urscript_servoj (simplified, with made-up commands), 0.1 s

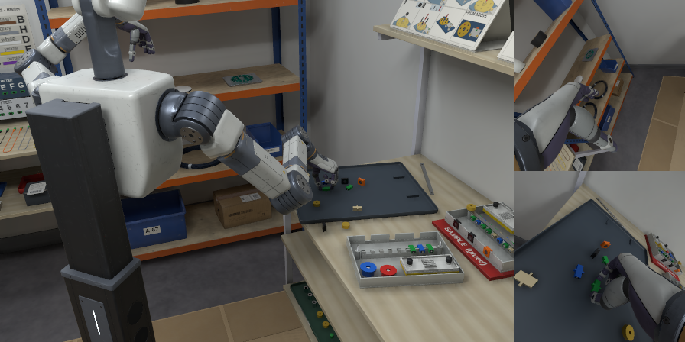R joints 29 28 -28 81 -1 -91 80, 603 -364 19, 1 0 -100, 47 -88 1, 13, tips 15 27 124, 15 67 126, 6 44 74, -10 40 66, -22 39 59. L joints 96 57 -58 103 75 -98 40, 551 297 464, 0 0 -100, -100 0 0, 96, tips 15 12 123, 21 -106 124, 4 -106 125, -13 -107 122, -28 -104 102. Torso joints 766. Base. Camera -817 -796 814, 81 40 -44, 41 -91 -6
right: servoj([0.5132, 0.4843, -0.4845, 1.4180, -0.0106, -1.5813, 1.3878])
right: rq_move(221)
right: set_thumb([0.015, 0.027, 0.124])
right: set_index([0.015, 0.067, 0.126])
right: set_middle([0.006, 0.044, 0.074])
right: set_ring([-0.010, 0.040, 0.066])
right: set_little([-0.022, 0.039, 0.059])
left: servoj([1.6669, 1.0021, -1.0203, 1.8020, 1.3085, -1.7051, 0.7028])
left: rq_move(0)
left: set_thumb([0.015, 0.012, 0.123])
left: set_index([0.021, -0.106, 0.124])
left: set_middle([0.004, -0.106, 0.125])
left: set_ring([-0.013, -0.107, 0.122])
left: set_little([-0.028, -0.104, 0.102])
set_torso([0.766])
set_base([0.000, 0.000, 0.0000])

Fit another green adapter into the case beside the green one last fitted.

right: servoj([0.5145, 0.4856, -0.4821, 1.4274, -0.0055, -1.5937, 1.3819])
right: rq_move(255)
right: set_thumb([0.017, 0.044, 0.119])
right: set_index([0.018, 0.050, 0.121])
right: set_middle([0.006, 0.044, 0.071])
right: set_ring([-0.010, 0.040, 0.063])
right: set_little([-0.021, 0.039, 0.056])
left: servoj([1.6673, 1.0007, -1.0208, 1.8007, 1.3080, -1.7053, 0.7025])
set_base([0.000, 0.000, 0.0002])
